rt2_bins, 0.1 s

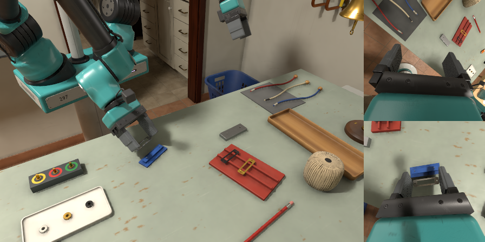R 600 -132 850, 75 13 -64, 18 -98 1, 60. L 587 287 1020, 56 -6 -83, 33 -90 29, 94. Camera 1026 -405 1289, -57 55 -61, 70 71 0

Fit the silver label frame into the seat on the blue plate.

0 130 129 127 128 128 128 101 128 128 128 128 128 128 0
